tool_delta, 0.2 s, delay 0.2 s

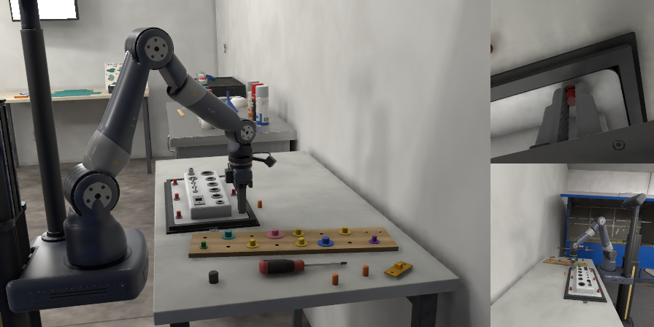R -23 497 1367, -1 100 0, 16 1 -99, 10. Base. Camera 531, -1 26 97, 100 3 0

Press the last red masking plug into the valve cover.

R500500501500500500514 B500500500
